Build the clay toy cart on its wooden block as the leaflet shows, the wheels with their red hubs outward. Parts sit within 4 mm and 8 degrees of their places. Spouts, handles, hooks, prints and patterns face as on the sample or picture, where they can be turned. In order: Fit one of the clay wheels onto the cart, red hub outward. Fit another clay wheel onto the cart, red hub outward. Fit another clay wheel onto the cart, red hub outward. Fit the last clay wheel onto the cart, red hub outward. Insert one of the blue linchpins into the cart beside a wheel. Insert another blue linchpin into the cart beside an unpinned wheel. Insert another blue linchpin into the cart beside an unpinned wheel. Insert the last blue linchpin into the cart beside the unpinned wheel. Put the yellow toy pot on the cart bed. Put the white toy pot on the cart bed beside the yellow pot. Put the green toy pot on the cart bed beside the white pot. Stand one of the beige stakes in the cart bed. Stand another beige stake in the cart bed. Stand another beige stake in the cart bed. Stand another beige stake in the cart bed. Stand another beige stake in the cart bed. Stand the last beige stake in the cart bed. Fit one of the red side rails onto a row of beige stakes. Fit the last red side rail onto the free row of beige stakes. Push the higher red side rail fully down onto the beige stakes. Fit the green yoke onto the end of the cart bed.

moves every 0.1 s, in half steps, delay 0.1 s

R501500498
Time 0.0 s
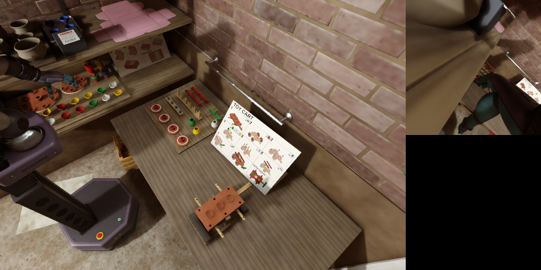C554 R330679452500600500570500571096t515488623i521606624m504606625r487607622l472604602e312577357

B500498500
B502493499
B503486498
B505479497
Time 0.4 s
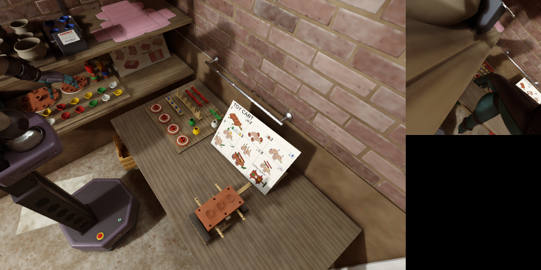C554 R332679451501600499571500571096t515488623i521606624m504606625r487607622l472604602e315577356

B507472496
B508466495
B509460494
B511454493
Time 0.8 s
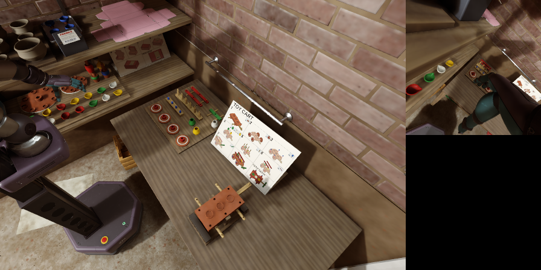C554 R346679443500600500572500570096t515488623i521606624m504606625r487607622l472604602e326577348

B512449493
B513444492
B514440491
B515436491
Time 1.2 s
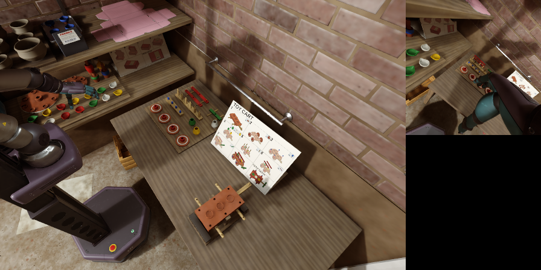C554 R371679427500600500573500568096t515488623i521606624m504606625r487607622l472604602e346577335

B515433491
B516431490
B516429489
B516428489
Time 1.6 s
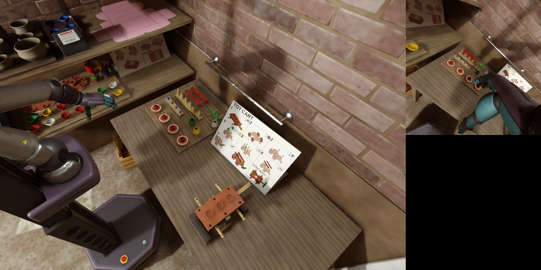C554 R395679411500600500575500566096t515488623i521606624m504606625r487607622l472604602e370577318

B517427490
B517428490
B517429490
B516431490
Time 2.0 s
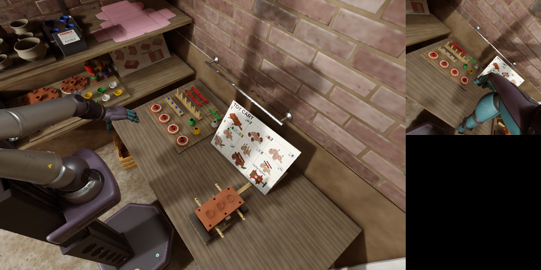C554 R423679392500600500577500564096t515488623i521606624m504606625r487607622l472604602e395577299

B515433490
B514436491
B514440491
B513444492
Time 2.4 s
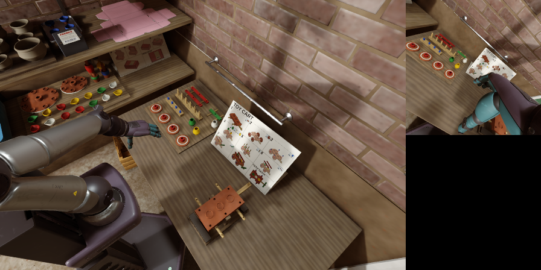C554 R447679373500600500579500562096t515488623i521606624m504606625r487607622l472604602e417577281

B512449492
B511454493
B509460494
B508466495
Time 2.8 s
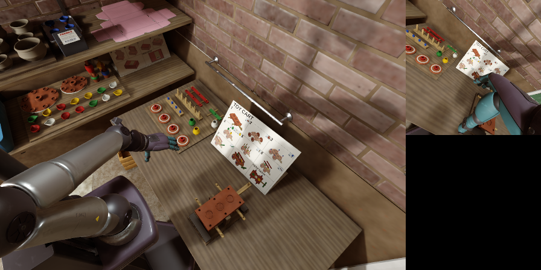C554 R465679359500600500580500560096t515488623i521606624m504606625r487607622l472604602e433577268

B506472496
B505479497
B503486498
B502493499
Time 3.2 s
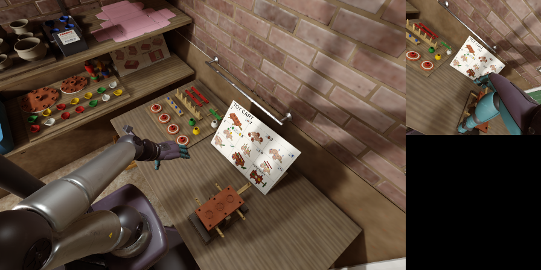C554 R473679352500600500581500559096t515488623i521606624m504606625r487607622l472604602e440577262

hold
hold
hold
hold
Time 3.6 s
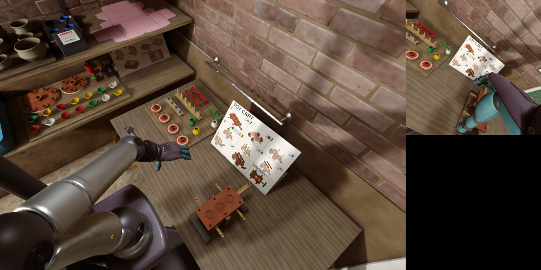C554 R473679353500600500581500559096t515488623i521606624m504606625r487607622l472604602e440577262

hold
hold
Rr500498500
Ri501500500m501500500r500475500l501490505
Ri502500500m502500500r501445484l504460505
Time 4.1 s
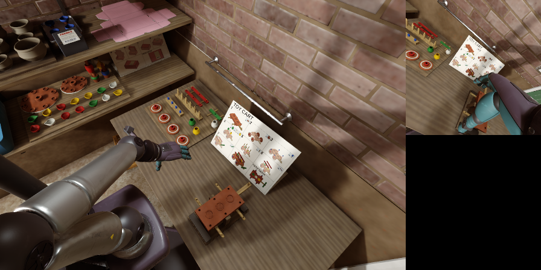C554 R473679353500600500581500559096t515488623i521606624m504606625r487605622l472604602e440577262

Rr502440459l507438484
Ri502500500r503460446l506447457
Rr502486461l503474455
Rl500497472
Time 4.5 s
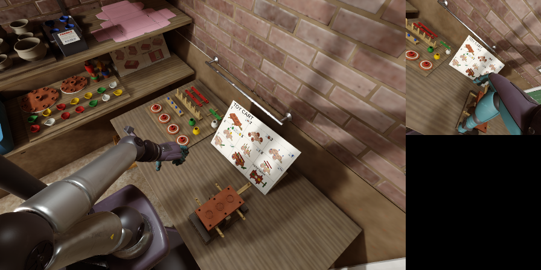C554 R473679352500600500581500559096t515488623i523605624m506606625r490540576l479538578e440577262

Rr500500495l500500493
R501498503t500506501i500491501m500493500l501500496
R501496522t500512501i500485501m500488500
R500492548t500513501i500486501m500488500
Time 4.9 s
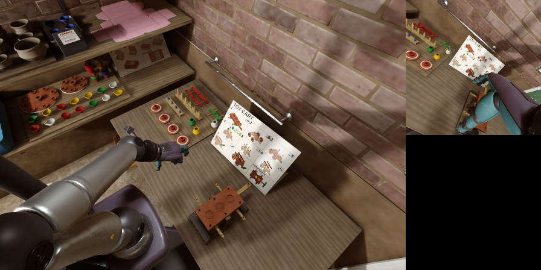C554 R473678353500600500581500559095t515491624i524600625m506603625r490540566l479538561e441577263

R501488581t500513500i500489500m500488500
R499486605t500512500i500489500m500488500
R500484623t500513500i500490500m501488500
R498482631t500506500i500496500m501489500
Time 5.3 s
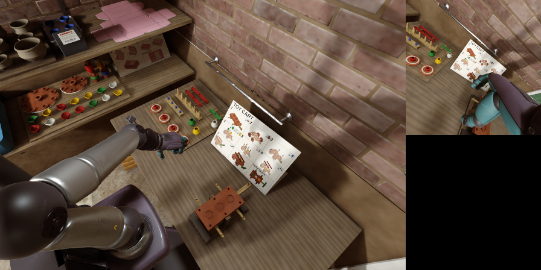C554 R473676367500600499581500559063t515507624i524584626m506587625r490540566l479539560e444573280

R499480633t500504500i500495500m500495500
R499480633t500503500m500496500
R499480633t500504500
R499478633i500498500m500497500
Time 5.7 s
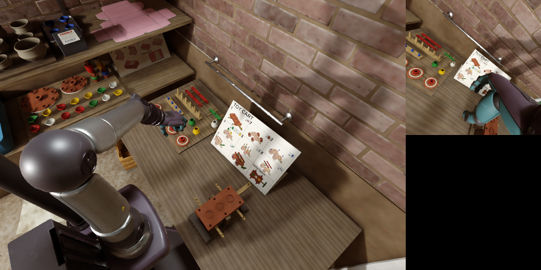C554 R473673391500600499581501559050t515514624i524578626m506579625r490540566l479539560e449574301

R499478633t501512499i499493499m500493499r500501498l500501498
R501478630t500501500i500500499m500499500r500501500l500501500
R500482623i500502500m500501500
R499484609r500500501l500500501
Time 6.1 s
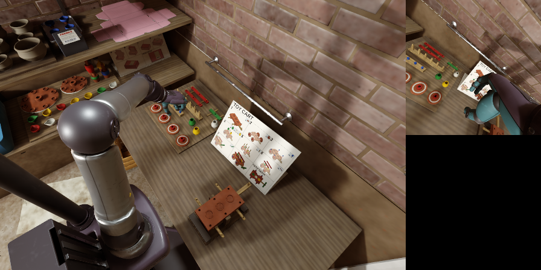C554 R473670415500600499581501559039t516520624i523574625m506575625r490541565l479539559e453579319

R499486585m500502500
R497488560e498524548
R497492531
hold
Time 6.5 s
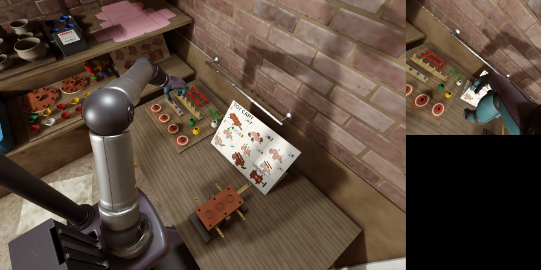C554 R473668431500600499581501559046t515517624i524578625m506577625r490541566l479539560e453584329

R501498498502500501500
R502498496
hold
hold
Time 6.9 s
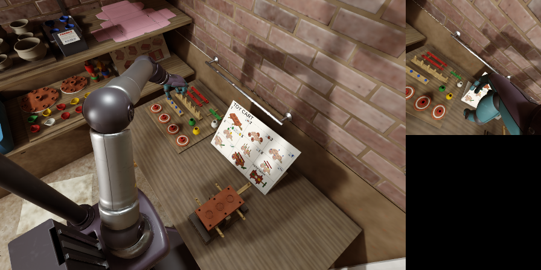C554 R473668431500600500581500559046t515517624i524578625m506577625r490541566l479539560e453584329

R499502497
R500512496e499514502
R500522496e499526502
R500534496e500538500
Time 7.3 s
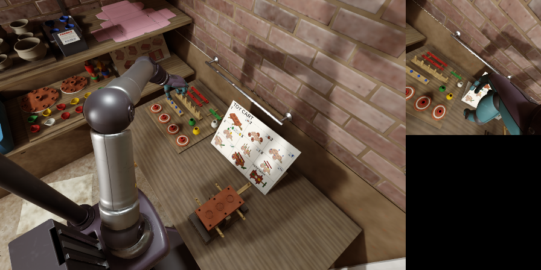C554 R473670431500600500581500559046t515517624i524578625m506577625r490541566l479539560e453586329

R499540497e499546502
R499550497e499552502
R499560497e500556504
R500562496e500556504
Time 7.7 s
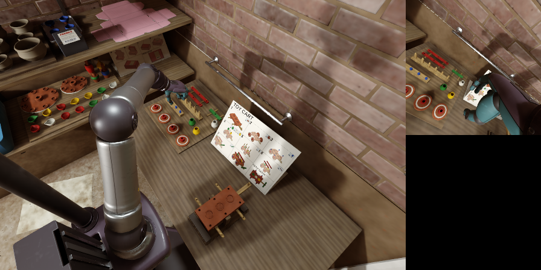C554 R473678431500600500581500559046t515517624i524578625m506577625r490541566l479539560e453594330

R500558496e500554504
R500552496e499552502
R499548497e499552502
R499550497e499552502
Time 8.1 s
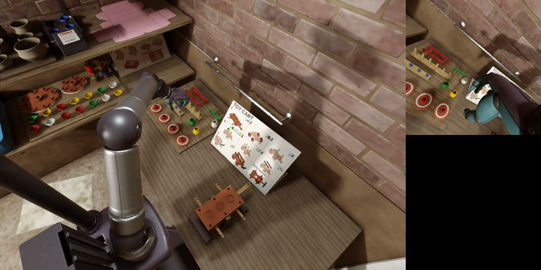C554 R473689431500600500581500559046t515517624i524578625m506577625r490541566l479539560e453604330

R499548497e499552502
R499550497e499552502
R499548497e500552500
R500550496e500552500
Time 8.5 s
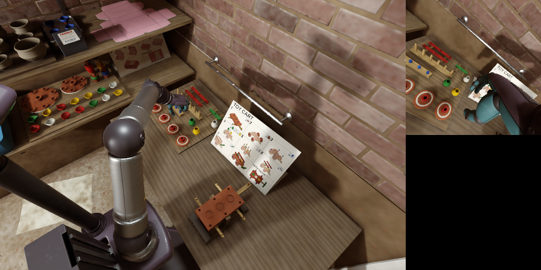C554 R473699431500600500581500559046t515517624i524578625m506577625r490541566l479539560e453613330

R500548496e500552500
R500550496e499552502
R499548497e499552502
R499550497e501552503
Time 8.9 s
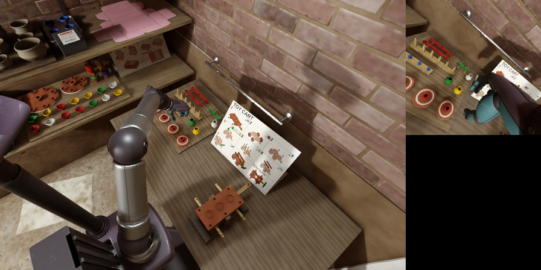C554 R473707431500600500581500559046t515517624i524578625m506577625r490541566l479539560e453622330

R499548497e501552503
R501548498e501552503
R501546498e500552500
R501548498e499552502
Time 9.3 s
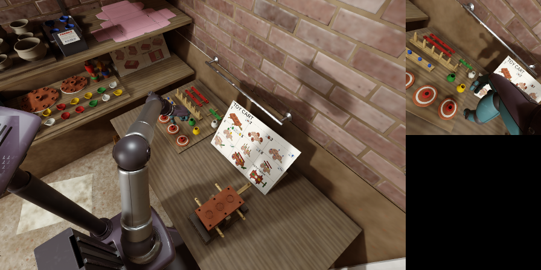C554 R473717431500600500581500559046t515517624i524578625m506577625r490541566l479539560e453631330

R500548496e499552502
R499550497e499552502
R499550497e499552502
R499548497e500552500
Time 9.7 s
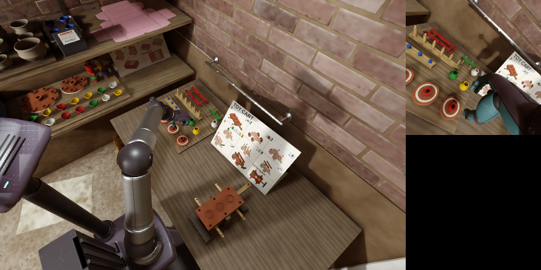C554 R473725431500600500581500559046t515517624i524578625m506577625r490541566l479539560e453640330

R499548497e500552500
R500548496e500552500
R499544497e500552500
R499538497e499550497
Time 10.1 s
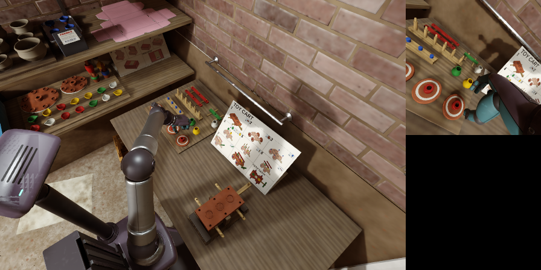C554 R473734431500600500581500559046t515517624i524578625m506577625r490541566l479539560e453649330

R499528497e499540497
R499516497e500524500
hold
R501500498
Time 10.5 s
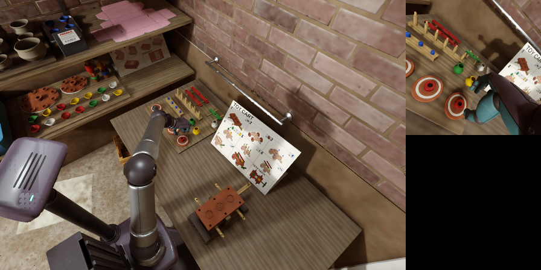C554 R473737431500600500581500559046t515517624i524578625m506577625r490541566l479539560e453654329

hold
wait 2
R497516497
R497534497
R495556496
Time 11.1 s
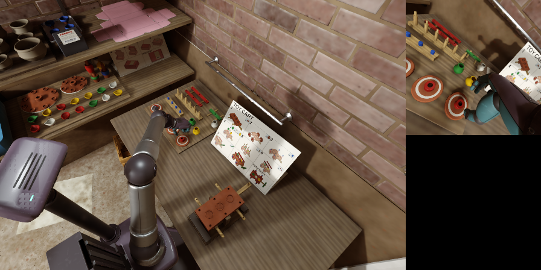C554 R473741431500600500581500559046t515517624i524578625m506577625r490541566l479539560e453654330

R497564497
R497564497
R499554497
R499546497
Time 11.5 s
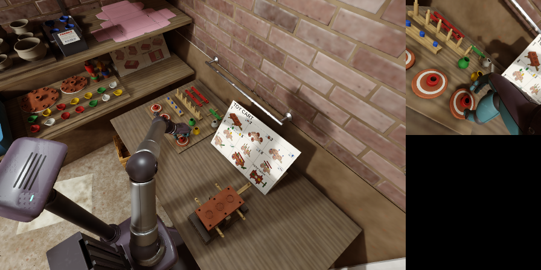C554 R472752431500600500581500559046t515517624i524578625m506577625r490541566l479539560e453657334

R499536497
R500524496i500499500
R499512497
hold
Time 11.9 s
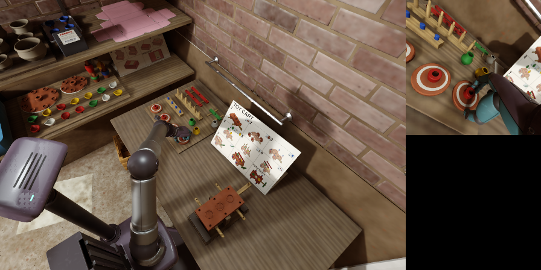C554 R472756431500600500581500559047t515516624i524579626m506577625r490541566l479539560e453658336

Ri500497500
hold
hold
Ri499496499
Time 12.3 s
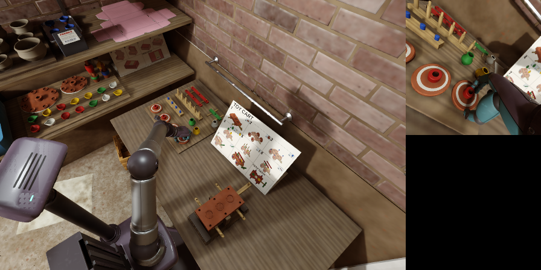C554 R472756431500600500581500559047t515516624i524579626m506577625r490541566l479539560e453658336

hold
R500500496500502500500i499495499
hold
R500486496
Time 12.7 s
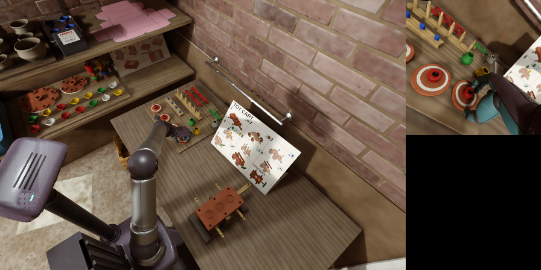C554 R472756431500600500581500558045t515516624i524577625m506576625r490541566l479539560e453658336

R499470497i500497500
R500448500e497490483
R500438504i500499501
R502454514i500501501
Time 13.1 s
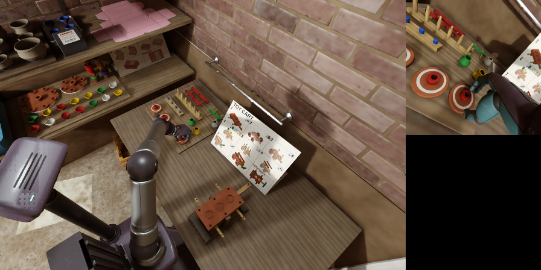C554 R472749431500600500581500558044t515516624i524574625m506577625r490541566l479539560e453656334

R502480525i500503500
R503510523
R502524514
R501522503
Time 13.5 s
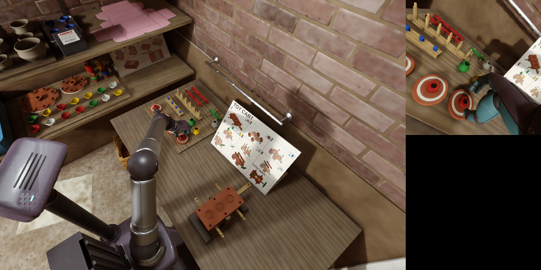C554 R473748435500600500581500558046t515516624i524577625m506577625r490541566l479539560e453658336

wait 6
R500498496
hold
hold
R499496497
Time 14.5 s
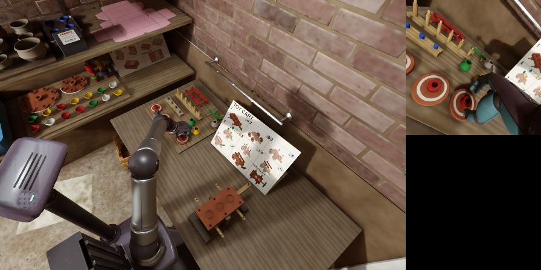C554 R473750435500600500581500558046t515516624i524577625m506577625r490541566l479539560e453659337

hold
hold
R495510496
R494522495
R494532495500498500500
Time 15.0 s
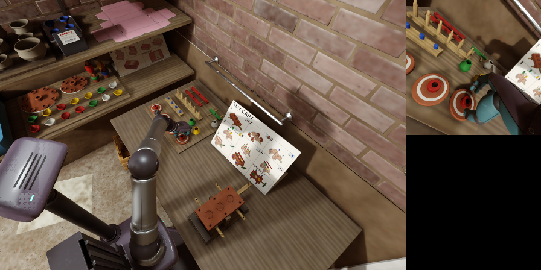C554 R472751435500600500581500558046t515516624i524577625m506577625r490541566l479539560e453659337

R497530497
R499520497
hold
hold
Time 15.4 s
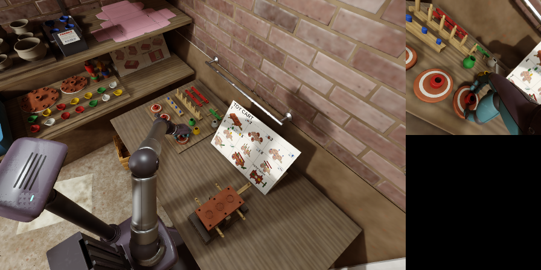C554 R472756435500600500581500559046t515516624i524577625m506577625r490541566l479539560e453660339

hold
Rt500505500i500496500m500495500
hold
Ri500496500
Rt500505500i500496500m500495500
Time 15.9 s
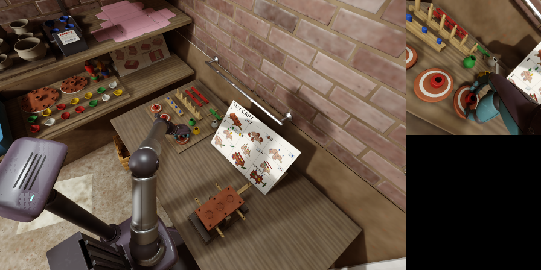C554 R472756435500600500581500559039t515519624i524574625m506573625r490541566l479539560e453660339

Ri500496500m500495500
Rt500505500i500496500m500495500
Rt500505500i500496500m500495500
Rt500506500i500496500m500495500
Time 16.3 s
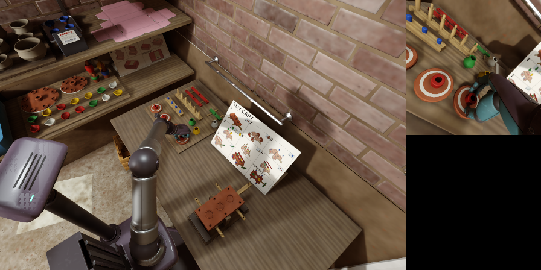C554 R472756435500600500581500559031t515522625i524569625m506567625r490541566l479539560e453660339

Rt500506499i500496500m500495500
Rt500507499i500496500m500501500
Rt500506500i500501501m500501500
Rt500504499i500499500m500497499
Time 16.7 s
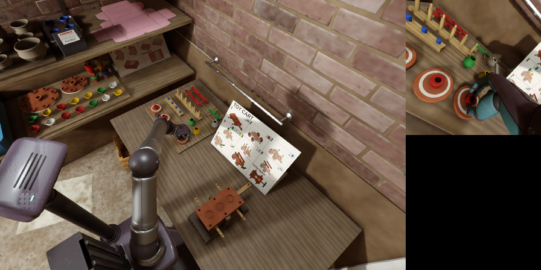C554 R472756435500600500581500559024t515527624i524566626m506566625r490541566l479539560e453660339

Rt501514496i499493498m499491497r500500498l500500498
Rt502523492i498486496m499486495r500500497
Rt503526490i498486495m499486494l501500497
Rt503527490i498485495m500486494r500500497
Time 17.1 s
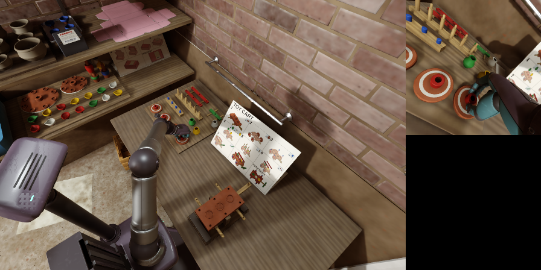C554 R472756435500600500581500559020t515529624i523565625m506563625r490541563l479539558e453660339

Rr500500497l501501498
Rl501500498
R499498497m499487495r500500497l500500498
hold
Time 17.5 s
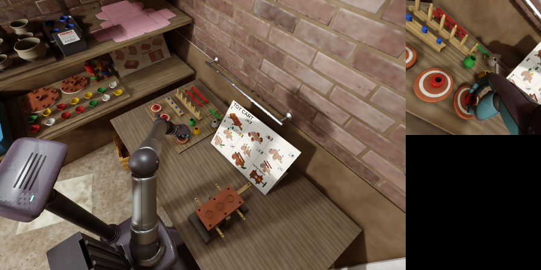C554 R472756435500600500581500559019t515529624i524564625m506563625r490540560l479540555e453660339

R499488497r500500497l500500498
R499468497
R502450496494498499500r500501498l500501498
R504442495482492496500t501519494i498490497m500490496l500501498
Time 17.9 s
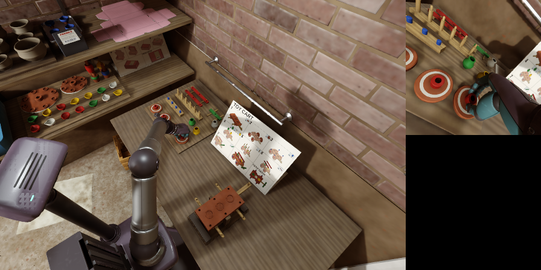C554 R472752435500600499581500559019t515529624i524564625m506563625r491540558l479540553e454659337

R511452485471484496500t501520494r499501499e513502501
R518468469464480497500t502523492i498488496m500489495r499501499l500501499e515502500
R527484451460480497500t502526491i498486496m500488495
R532490442458478496500t502527490m500487495r500501499
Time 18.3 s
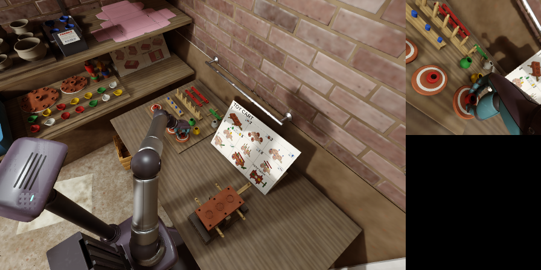C554 R475745430503598480574511566019t515529624i523565625m506563625r490542556l478541551e456659337

R534494439458478496500r500502499
R535496437458478496500i498486495
R535496437460478497500
R534496439460478497500
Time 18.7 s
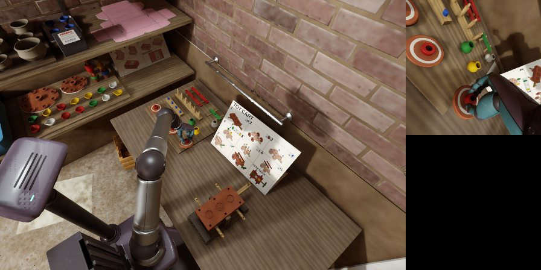C554 R481745418509589456565527571019t515529624i523564625m506563626r490543556l478541551e460659336

R534496439458478496500
R535498437459480495500e506504505
R533498436459480495500e505502504
R533498436459478495500e503502503
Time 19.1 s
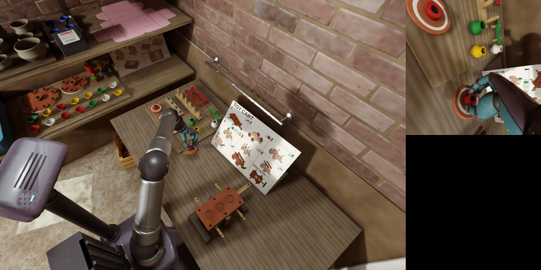C554 R488744407518576437557544570019t515529624i524564625m506563626r490543556l478541551e462659336

R533498436458478496500
R536498435458478496500
R534498434458480496500
R534498434458478496500
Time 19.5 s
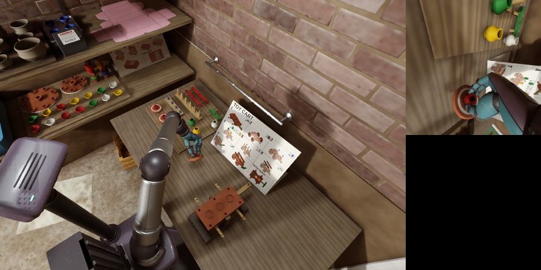C554 R494743395529557423549560563019t515529624i524564625m506563626r490543556l478541551e464659336

R531500435458478496500
R532502433458478496500e539508496
R532502433458480496500e586522488
R534500434460480495500e633542483
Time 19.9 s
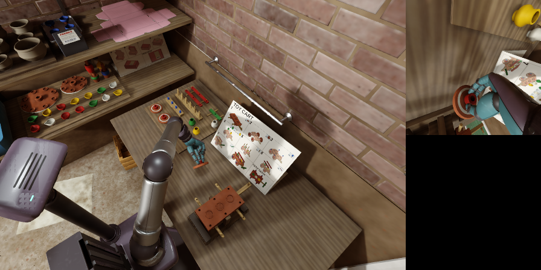C554 R500743383541535416543574552019t515529624i524564625m506563626r490543556l478541551e470661335

R532500438462480496500e658566479
R528498442465480495500e672596478
R521498453473484497500e654608484
R514496469484492497500e602584488
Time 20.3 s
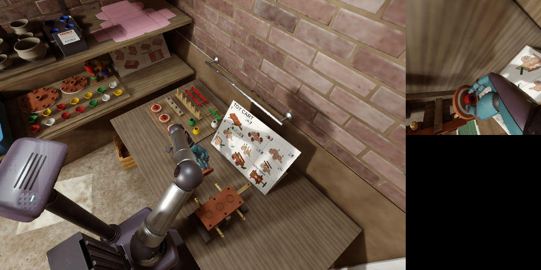C554 R506743373552516416539583540019t515529624i524564625m506563626r490543556l478541551e498674331

Re545544496
hold
hold
hold
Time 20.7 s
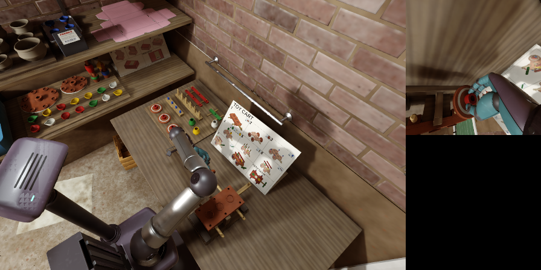C554 R507742372553513416539584537019t515529624i524564625m506563626r490543556l478541551e504680330

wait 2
R504498491500498496500
R507498484500496489500e488480492
R514498473502496481500e474464489
R517498468504494476500e464454486
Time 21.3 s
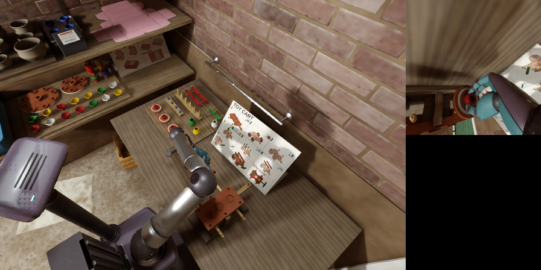C554 R508742370554511417542583538019t515529624i524564625m506563626r490543556l478541551e502677329

R519500467505494474500e460454487
R519500467504494476500e458456490
R517498472503496479500e464466493
R512498479503496484500e473474497
